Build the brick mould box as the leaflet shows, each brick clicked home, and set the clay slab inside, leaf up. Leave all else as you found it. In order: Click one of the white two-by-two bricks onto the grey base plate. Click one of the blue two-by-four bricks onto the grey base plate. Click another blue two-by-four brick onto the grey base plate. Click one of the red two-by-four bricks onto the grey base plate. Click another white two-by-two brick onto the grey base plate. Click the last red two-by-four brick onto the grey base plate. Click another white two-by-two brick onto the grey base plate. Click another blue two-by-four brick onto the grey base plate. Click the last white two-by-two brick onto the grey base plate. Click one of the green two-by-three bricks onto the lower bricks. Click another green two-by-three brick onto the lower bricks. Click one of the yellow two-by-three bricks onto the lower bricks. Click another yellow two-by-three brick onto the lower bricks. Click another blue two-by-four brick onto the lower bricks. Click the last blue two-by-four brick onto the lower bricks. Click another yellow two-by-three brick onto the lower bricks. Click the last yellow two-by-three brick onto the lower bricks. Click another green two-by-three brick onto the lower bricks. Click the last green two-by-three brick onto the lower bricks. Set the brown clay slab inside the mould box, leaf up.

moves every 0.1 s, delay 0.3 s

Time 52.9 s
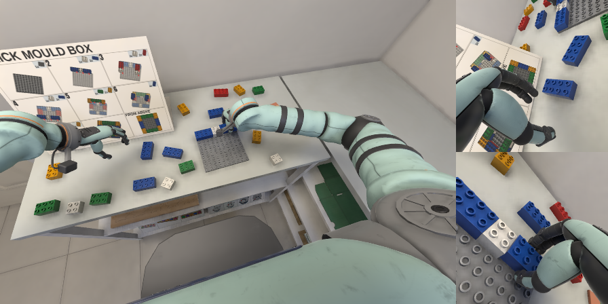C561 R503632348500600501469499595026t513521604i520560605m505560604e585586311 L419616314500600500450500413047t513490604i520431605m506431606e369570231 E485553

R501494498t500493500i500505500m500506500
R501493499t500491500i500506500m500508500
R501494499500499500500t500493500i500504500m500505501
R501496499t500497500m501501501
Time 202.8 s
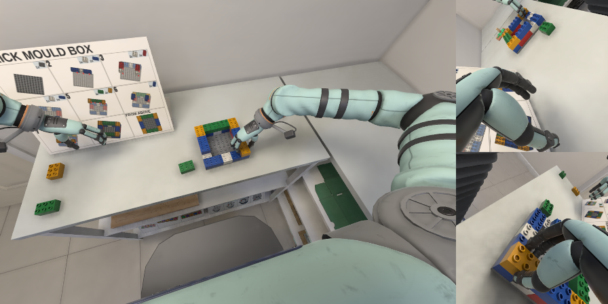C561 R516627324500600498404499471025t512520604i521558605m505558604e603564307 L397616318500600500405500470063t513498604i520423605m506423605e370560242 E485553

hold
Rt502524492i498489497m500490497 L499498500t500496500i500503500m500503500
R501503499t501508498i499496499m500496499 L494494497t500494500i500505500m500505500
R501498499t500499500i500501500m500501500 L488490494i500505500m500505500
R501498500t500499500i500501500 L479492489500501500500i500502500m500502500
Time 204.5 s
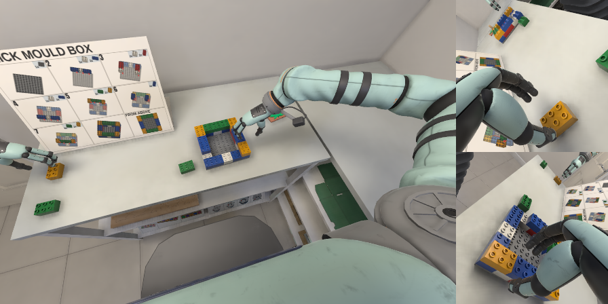C561 R520614331500600499401500489046t512510605i520568605m505569605e607556305 L364623302501600500404501472050t513492604i520430605m505429605e367560233 E485553

R507504513501508500500
R504502506
hold
R501499500
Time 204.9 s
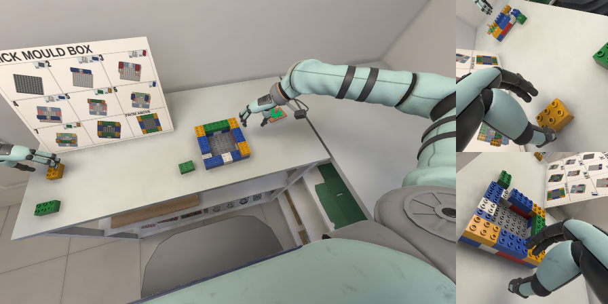C561 R525615341500600500400500507046t512510605i520568605m505569605e608555304 L364624302500600500404500472050t513492604i520430605m505429605e368563233 E485553

hold
L501500499t500497500i500503500m500503500
L501505500t500496500i500502500m500502500
L501510500499500500500t501488499i500506500m500505499
L501514500t500498500i500501500m500501500
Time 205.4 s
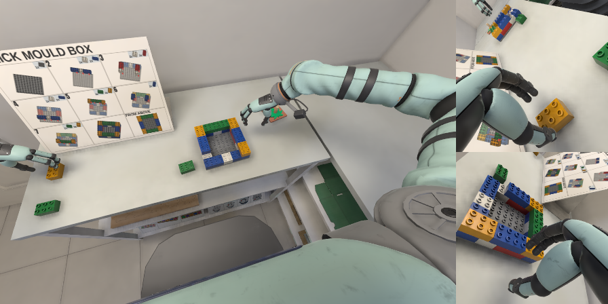C561 R525615342500600500400500509046t512510605i520568605m505569605e608555304 L364624302500600500404500472050t513492604i520430605m505429605e368563233 E485553

L501514500t500491499i500505499m500505499e504515505
L501510499t499500500i500502500m500501500e503514503
L501505499t500497500i500505500m500504500
L501502499t500498501m500504501
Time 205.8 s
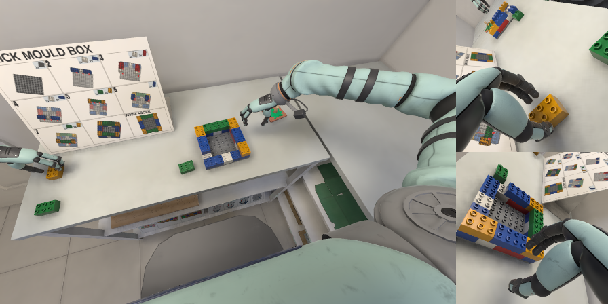C561 R525615342500600500400500509046t512510605i520568605m505569605e608555304 L364630302500600499404500472039t513485604i520434605m505433605e369565235 E485553

Li500504500
Lt500497500i500504500m500504500
Lt500501500i500499500m500505500
Li500499500m500505500
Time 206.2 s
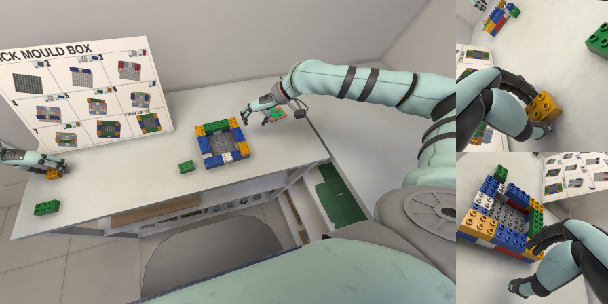C561 R525615342500600500400500509046t512510605i520568605m505569605e609555303 L364632302500600499404500472033t513482604i520438605m505436605e369569235 E485553

L500496499t500492498i500503499m500503499
L501488499t502479494i499510498m500506497
L502478499501500500500t503469489i499515496m499511495
L508469500t503470488i498515496m499514494
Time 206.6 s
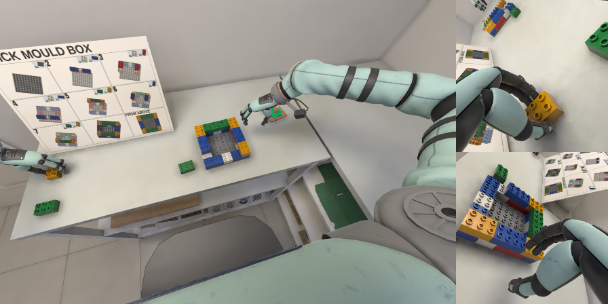C561 R525615342500600500400500509046t512510605i520568605m505569605e608555303 L364632302500600499404500472031t513483605i520439605m505441606e369569235 E485553

L516465500t503471489
L530469501
L539476502
L527486501
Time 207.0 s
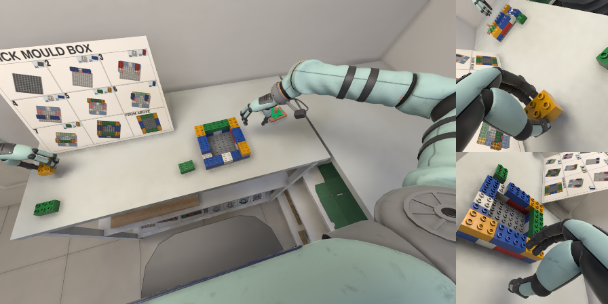C561 R526615342500600500400500509046t512510605i520568605m505569605e609555303 L366622302500600500404500472026t513479604i520440605m505440605e368564232 E485553

hold
hold
hold
L501499499
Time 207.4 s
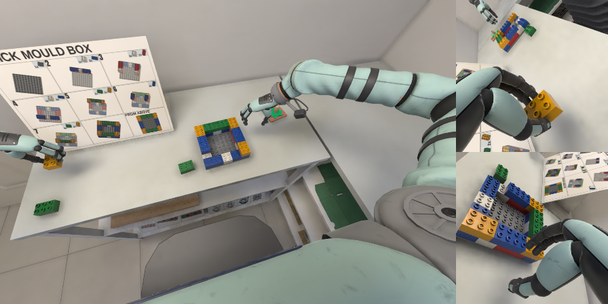C561 R525615342500600500400500509046t512510605i520568605m505569605e608555304 L378614303500600500404500472026t513479604i519440605m505441605e366558229 E485553

hold
L513498500
L535496502
L550496503499500499500e501499504
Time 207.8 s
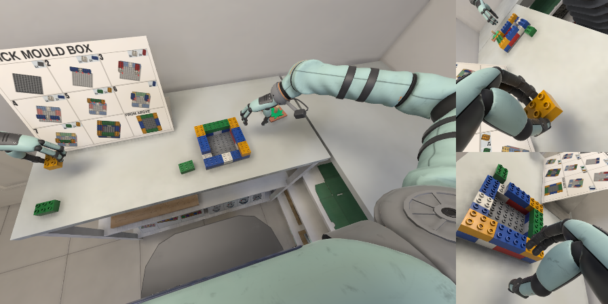C561 R525615342500600500400500509046t512510605i520568605m505569605e609555303 L378614303500600500404500472026t513479604i519440605m505441605e367559228 E485553

L554497503e501499507
L555498503499500499500
L555499503t502472489m500514495
R500498499 L554498504499500499500
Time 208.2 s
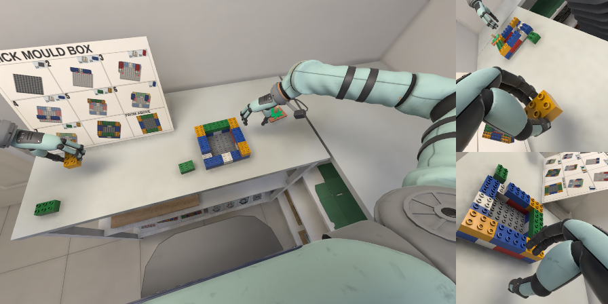C561 R525615342500600500400500509046t512510605i520568605m505569605e608555304 L394614305501600499404500471026t513479604i519440605m505441605e366559229 E485553

L554498503499500498500
L554498503
L554498503
L554498504500500499500
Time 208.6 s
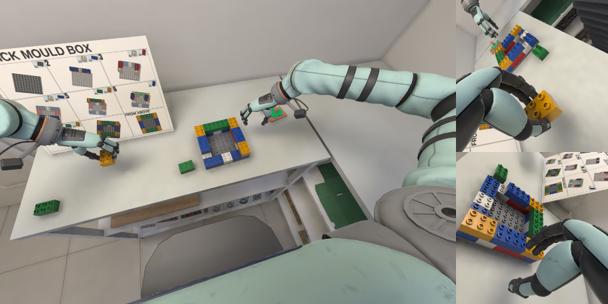C561 R525615342500600500400500509046t512510605i520568605m505569605e608555303 L415614306501600498404500471026t513479604i519440605m505441605e368560235 E485553

L554498504499500499500
L553499503499500499500
L553499503
L554498503500500498500
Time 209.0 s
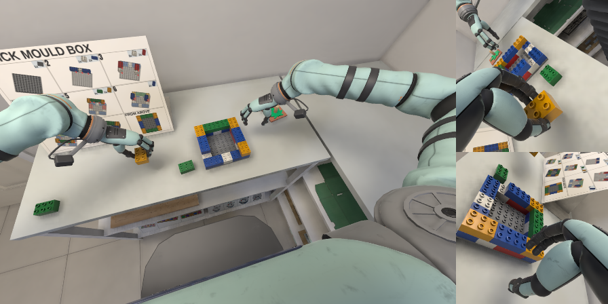C561 R525615342500600500400500509046t512510605i520568605m505569605e608555303 L442614308502600496404501471026t512479604i519441605m505441605e372565246 E485553

L554498503
L551499503500500499500
L548500503
L539506502
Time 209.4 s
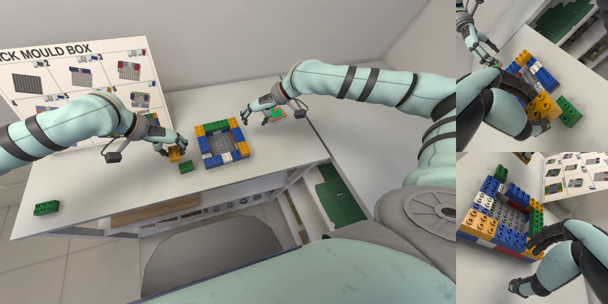C561 R525615342500600500400500509046t512510605i520568605m505569605e608555303 L466613310504600495404502472026t512479604i519441605m505441605e382569261 E485553

L526515501
L514520500
L504520499
L499514499
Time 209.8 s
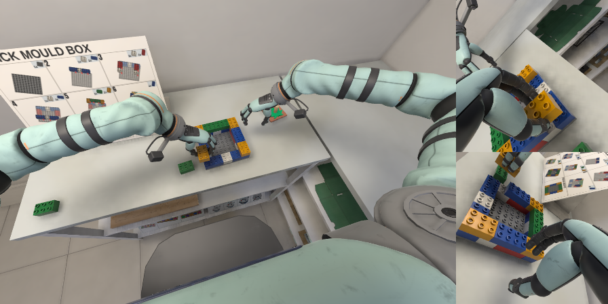C561 R525615342500600500400500509046t512510605i520568605m505569605e608555303 L485616311504600494404502472026t512479604i519441605m505441605e394573274 E485553

hold
L499500498
hold
hold
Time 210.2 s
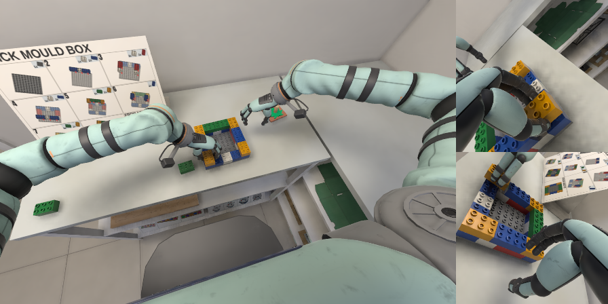C561 R525615342500600500400500509046t512510605i520568605m505569605e608555303 L487623312504600495404503472026t512479604i519441605m505441605e398578274 E485553

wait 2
L498499499
hold
L499498499
hold
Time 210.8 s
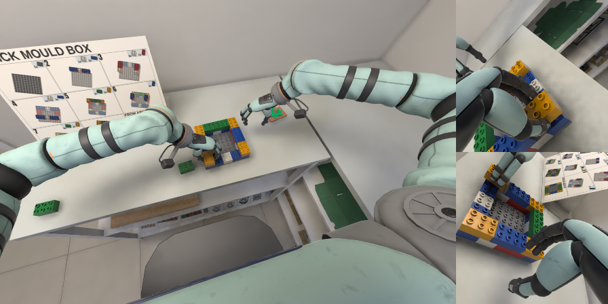C561 R525615342500600500400500509046t512510605i520568605m505569605e608555303 L487624312504600495404503472026t512479604i519441605m505441605e398579274 E485553

hold
L499500501500498500500
L498501503500496501500
hold
L499500500
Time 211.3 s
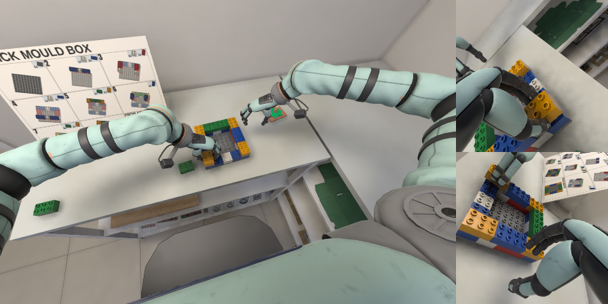C561 R525615342500600500400500509046t512510605i520568605m505569605e608555303 L487624312504600495404503472026t512479604i519441605m505441605e398579274 E485553

hold
hold
L499500499
L500501499
